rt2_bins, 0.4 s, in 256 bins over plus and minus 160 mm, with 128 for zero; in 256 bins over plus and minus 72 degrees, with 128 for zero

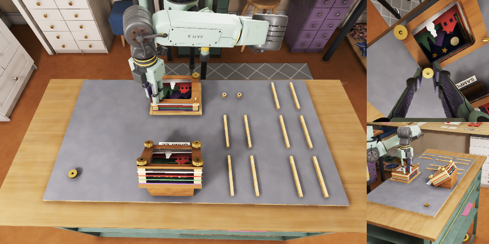R 535 -167 956, 0 1 -100, 71 70 0, 23. Base. Camera 997 -160 1508, -52 10 -85, 22 98 -2

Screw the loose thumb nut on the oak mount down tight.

0 128 128 128 128 128 113 224 128 128 128
